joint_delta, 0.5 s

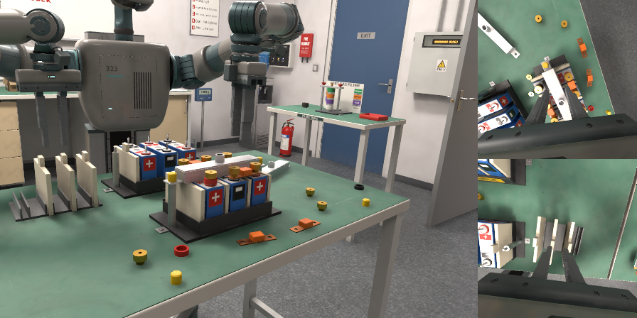R joints 106 54 -90 129 -75 93 -115, 459 -253 162, 0 1 -100, 17 -99 -1, 28. L joints 116 25 -110 84 -65 84 140, 665 139 203, 0 0 -100, 100 -5 0, 41. Torso joints 649. Base. Camera 1440 -288 378, -85 46 -26, 47 88 5

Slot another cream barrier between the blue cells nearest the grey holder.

R500535488478485510447500 L500499500499500501500500 B500500500
